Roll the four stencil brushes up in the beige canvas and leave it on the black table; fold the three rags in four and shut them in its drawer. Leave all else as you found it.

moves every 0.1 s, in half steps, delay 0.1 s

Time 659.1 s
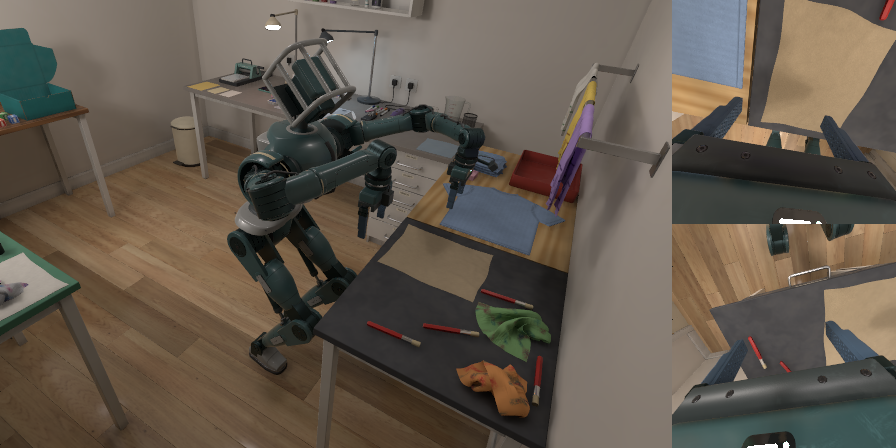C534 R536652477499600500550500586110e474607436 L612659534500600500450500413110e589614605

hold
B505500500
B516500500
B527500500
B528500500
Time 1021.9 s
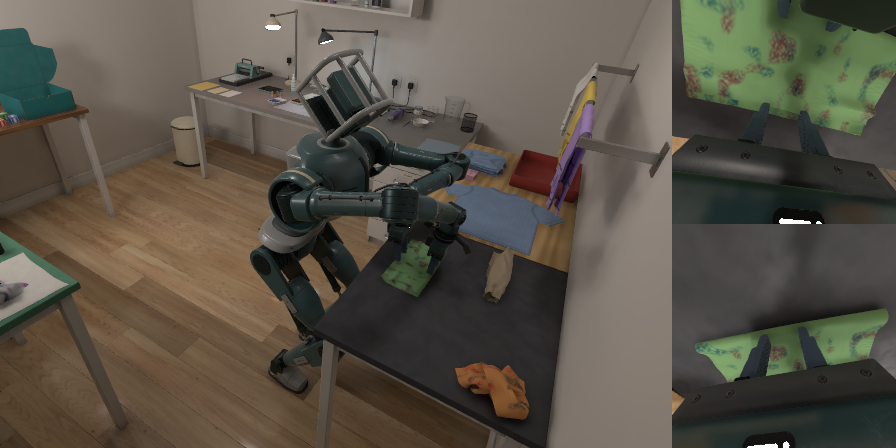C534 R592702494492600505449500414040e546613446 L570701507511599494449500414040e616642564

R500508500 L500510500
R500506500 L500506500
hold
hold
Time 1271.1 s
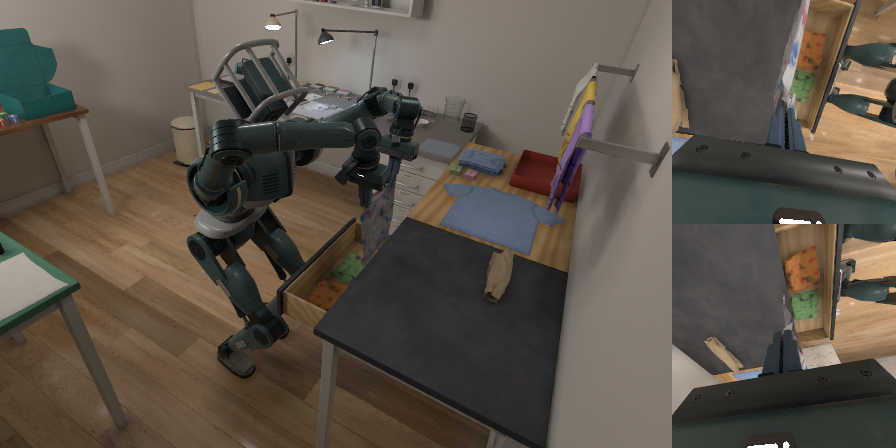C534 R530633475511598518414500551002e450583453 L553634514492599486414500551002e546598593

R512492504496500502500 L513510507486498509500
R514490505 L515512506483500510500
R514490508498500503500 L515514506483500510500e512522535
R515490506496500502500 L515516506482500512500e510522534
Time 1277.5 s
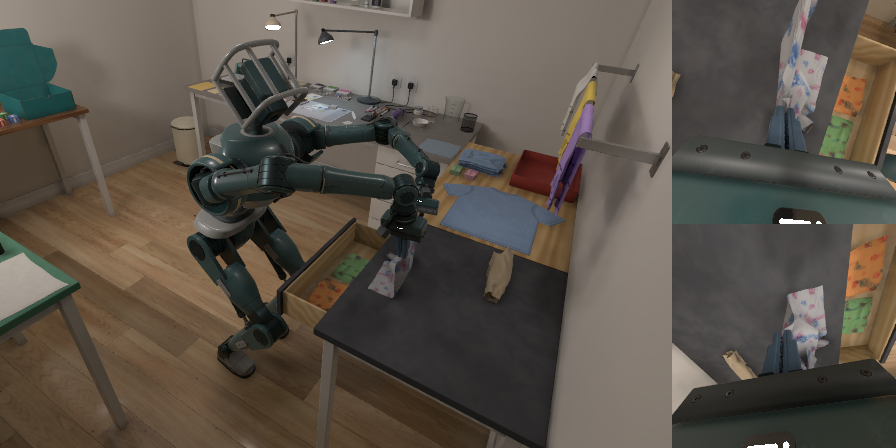C534 R561667460516598508414510550002e476605455 L578678498490586450406509534002e556626597

R530530472495500494500e516536494 L526532477500484493500
R530530472495502494500 L526532477500482493500
R528530475497502493500 L525530479500484493500
R525526479497500493500 L521526481500486493500
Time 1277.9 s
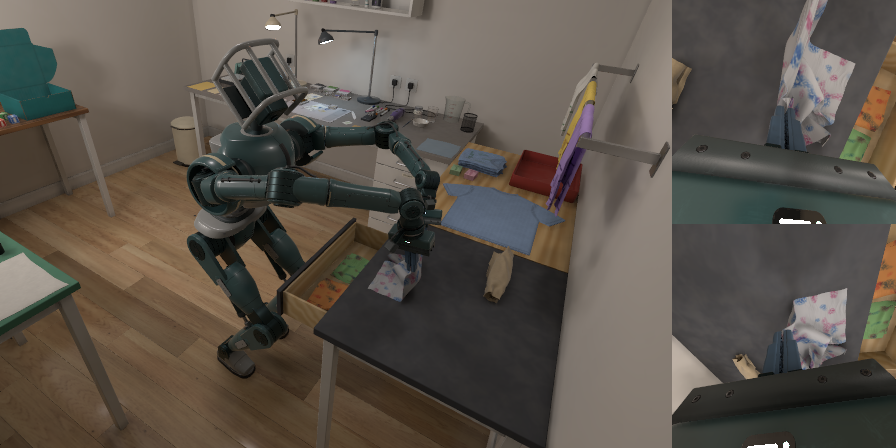C534 R567674455520598505415515550002e480612455 L583685493500586449404514523002e556628591

R519518484496500495500 L516520484500488493500
R514512488 L511514491501492496500
R507506493 L508506496
L503502500500498500500
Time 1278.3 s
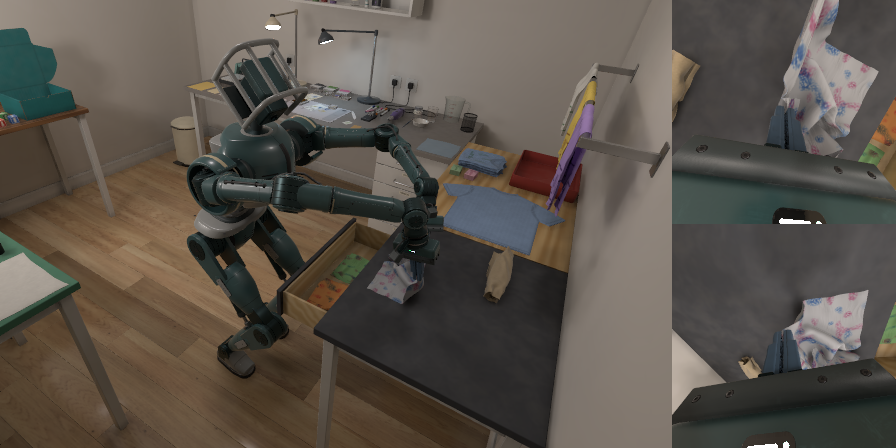C534 R569676452522597504415517550002e482616456 L585688491505586449403516518002e556629589

hold
hold
hold
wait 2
R492486504 L496488505502506501500
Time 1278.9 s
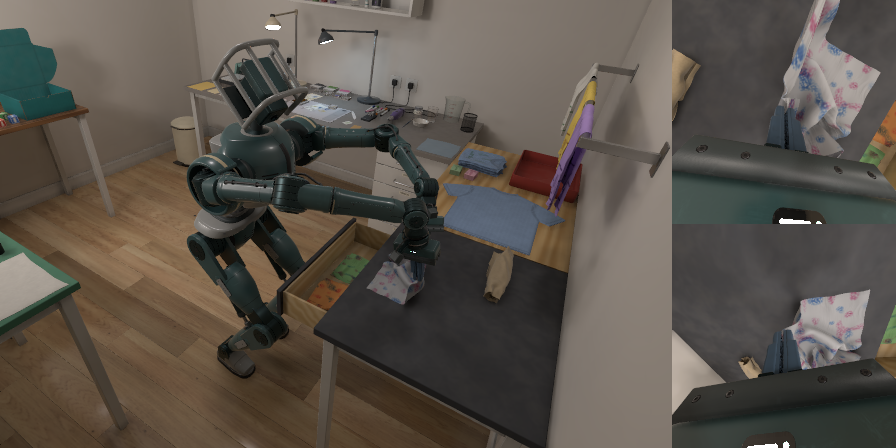C534 R569676453522597504415517550002e482616456 L585687492505586449403516518002e556629589

R483472510500500503500 L490474507503514502500
R474458516502500504500 L483460513503520502500e498482506
R470452521504500505500 L479456515504524505500
R465450524504500508500 L476452517504528505500
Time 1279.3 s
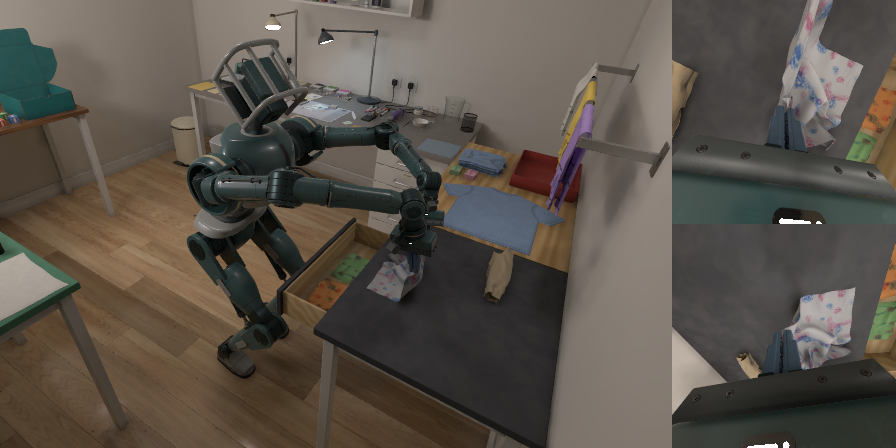C534 R564667456519598505415514550002e478609455 L581679494494587451407513534002e556626590

R465452524504500508500 L474452519505528506500
R465452524504500505500 L473452520505526506500
R464452523504498505500 L472452519505526504500
R464452523503500507500 L470450521505526504500
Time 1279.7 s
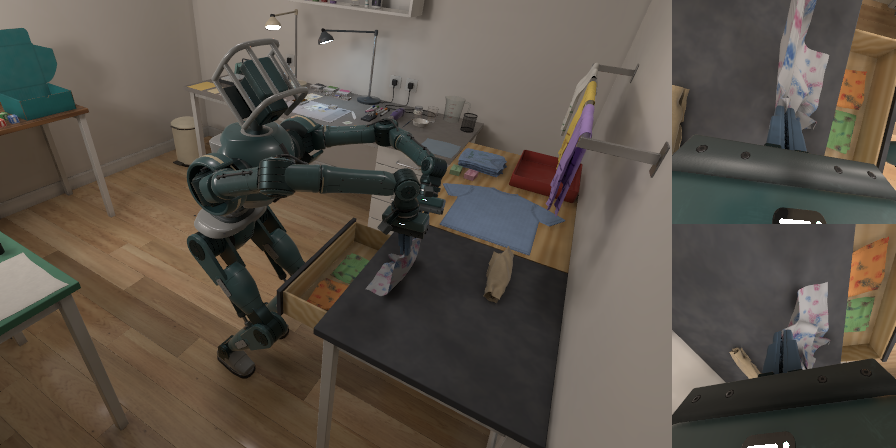C534 R557657461515599508414509550002e473602454 L576669498483588456414508550002e555624591

R465452524503500507500 L469450522508526503500e495474494
R465452524504500505500 L466452523508526503500e492472497
R461454524504500505500 L464454523506526502500
R460456525504500505500 L462458525505526504500
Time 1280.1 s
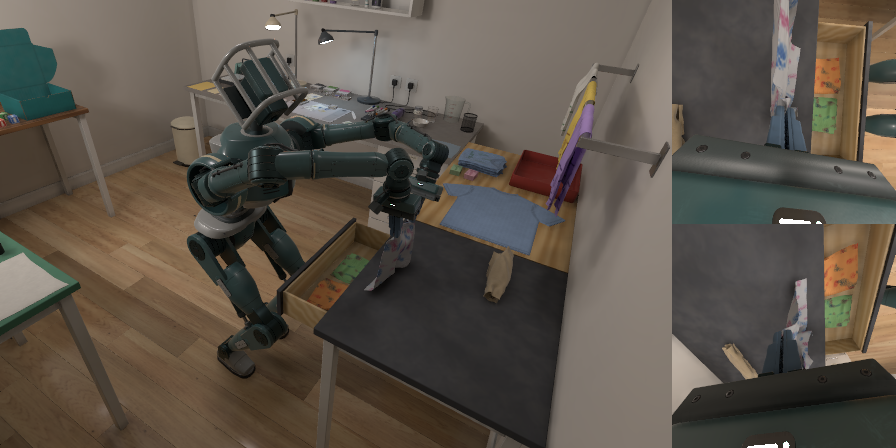C534 R549647466511599510414505551002e468596454 L568658503473590464425504566002e554618591

R459460527504500505500 L463464528508528503500
R455468529502500504500 L460472528506528502500
R452476529502500504500 L457482526504528501500
R451480531 L456486527504528498500e497488515
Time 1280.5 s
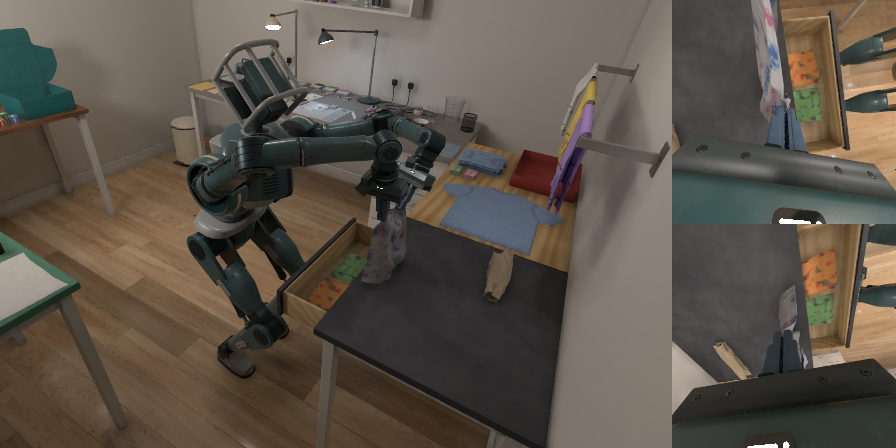C534 R539640472508599511414501551002e460590452 L559652508465590474441500581002e553616592

R448486531 L455490529502528497500e497486518
R445490532 L452494532502526497500
R448498531e459480495 L453502531502524497500
R454512526 L459514527503520500500
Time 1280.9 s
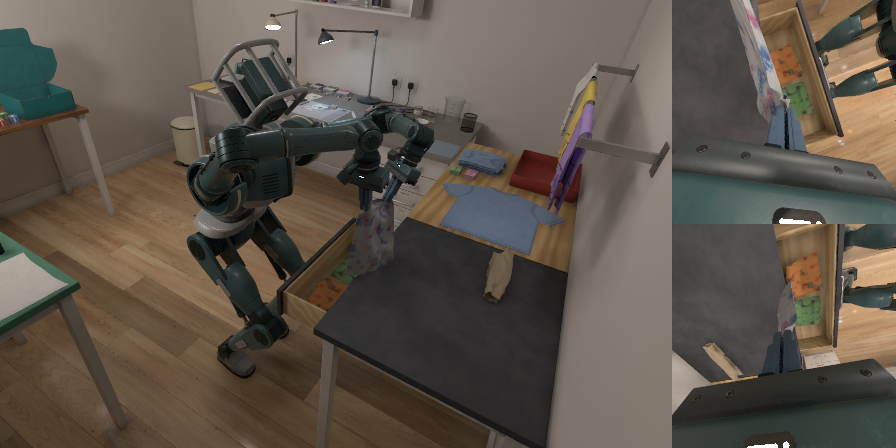C534 R528638480508599512414501551002e451585451 L549651515464591482458501591002e553614596

R463522520 L464524523502516501500
R475524514 L474524516500510500500
R484520508 L483520510500506500500
R492512501 L493512507
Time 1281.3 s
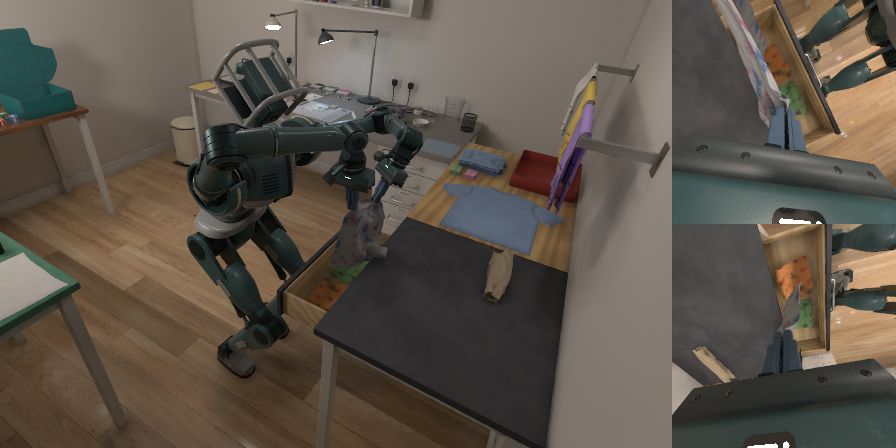C534 R521643483508599512414501551002e447585449 L542655518462591486466500594002e554617599

hold
hold
hold
hold
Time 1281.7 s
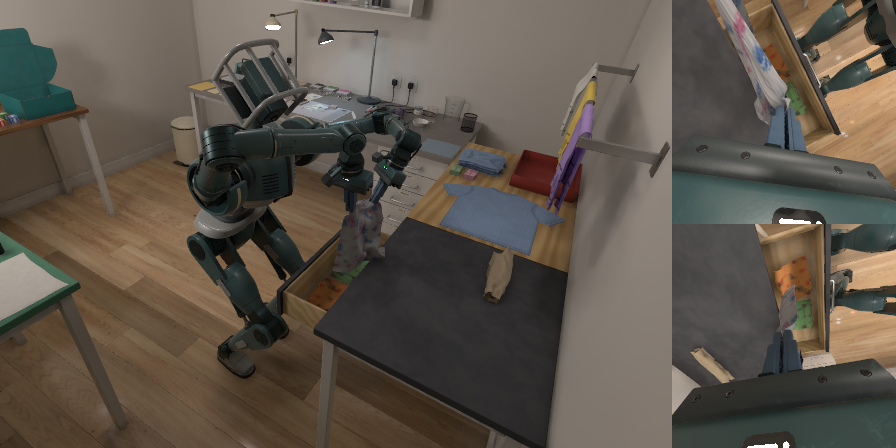C534 R521643483508599512414501551002e447585449 L542655519462591486466500594002e554617600

R500498500
hold
L500500500
hold
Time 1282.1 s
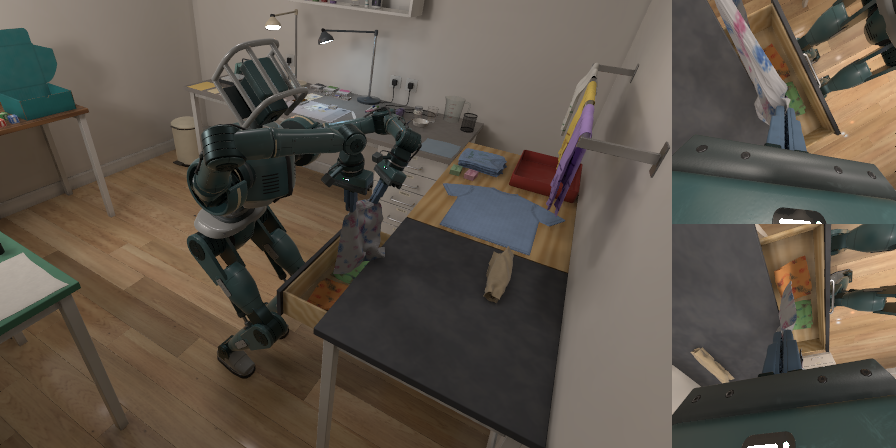C534 R521643483508599512414501551002e447585449 L542655518462591486466500594002e554617600

hold
hold
hold
hold
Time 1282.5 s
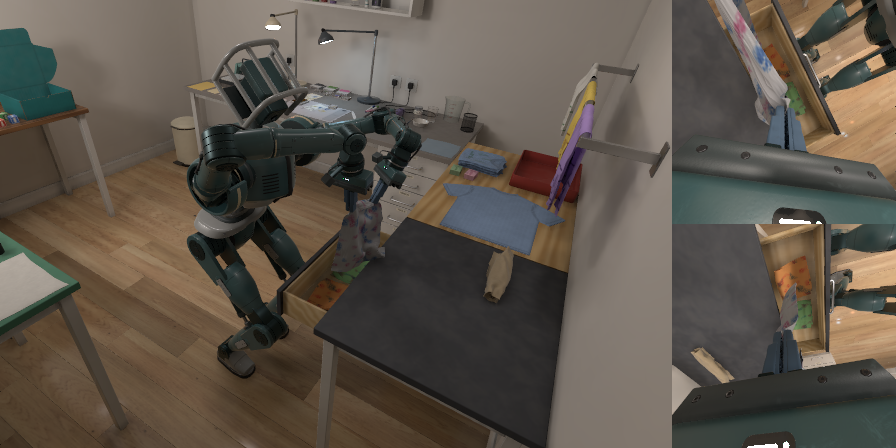C534 R521643483508599512414501551002e447585449 L542655518462591486466500594002e554617600

hold
hold
hold
hold
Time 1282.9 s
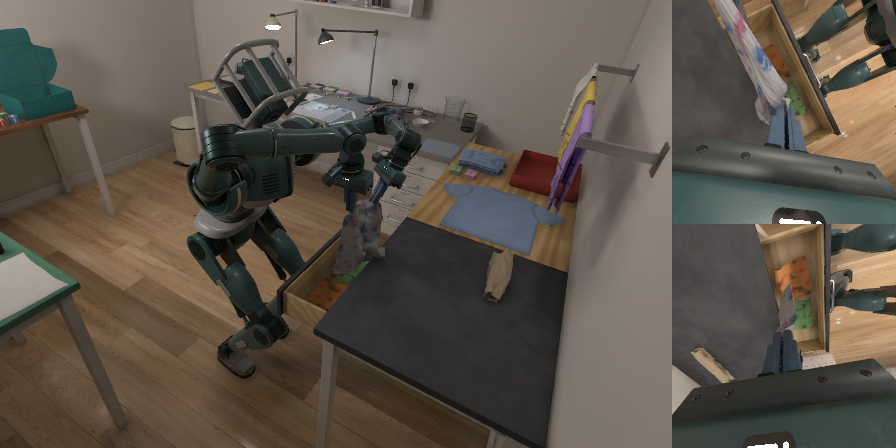C534 R521643483508599512414501551002e447585449 L542655518462591486466500594002e554617600

hold
hold
hold
hold
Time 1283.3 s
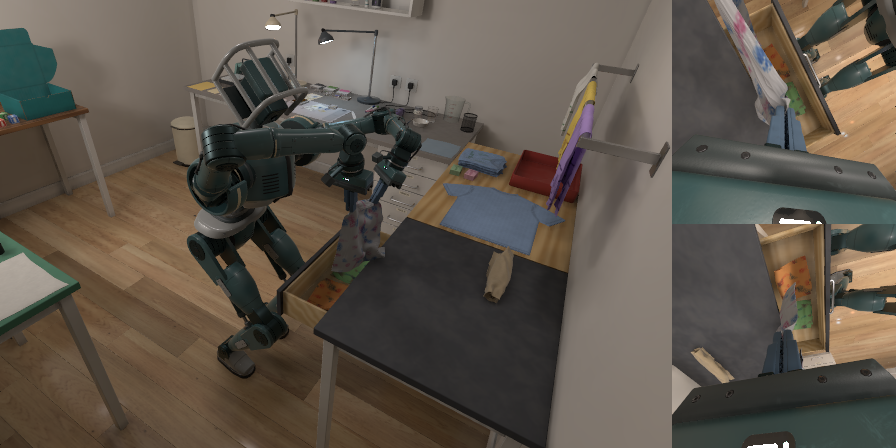C534 R521643483508599512414501551002e447585449 L542655518462591486466500594002e554617600

R497500500 L499502502
R491502506 L492502504
R483504510 L486504509501502498500
R475512514499498502500 L479508515e498496513
R475520514 L476514517e498498516
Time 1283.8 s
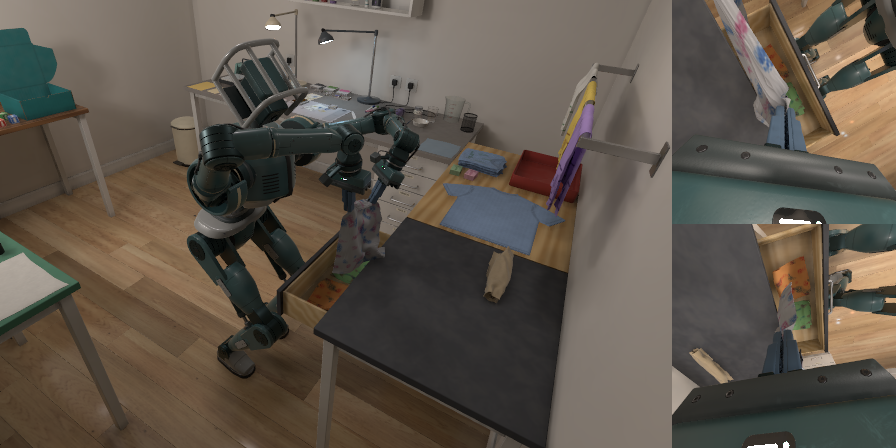C534 R519644485508599512414501551002e445584448 L540656520462592486466500594002e554617602

R484530508 L482524512e501506513
R495538504 L491532506502502501500e503510507
R499544502 L496536502
R500542500 L499536502
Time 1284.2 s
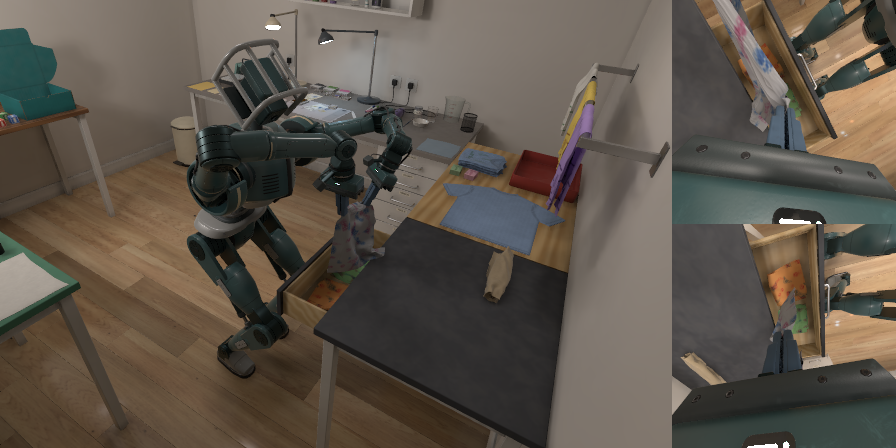C534 R516651487507599511413500550002e445586447 L537662522462592487467499594002e554619603

R509538494 L502536501
R519534487 L504536498
R527528483 L510532493
R530522482 L519526487
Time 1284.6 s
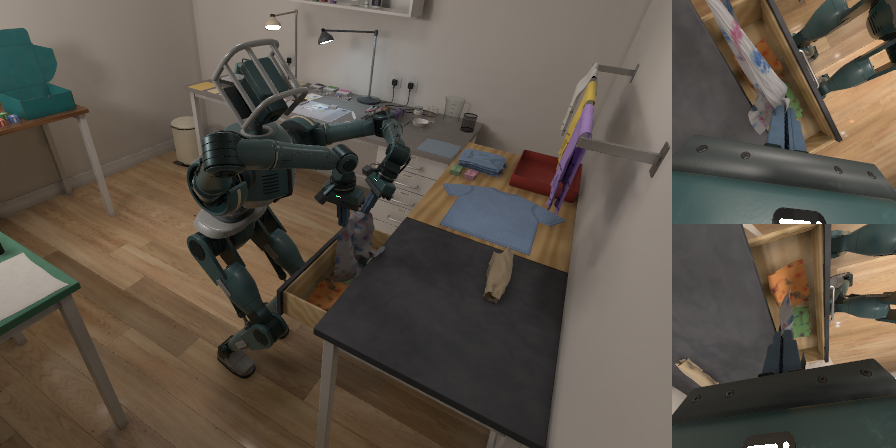C534 R518659485507599512413500550002e449589446 L537670522462592487467499594002e555623603

R533518482 L525522486
R535514478 L528520485500498500500
R535512478 L529516484
R535510478 L529514484500498500500e501502481
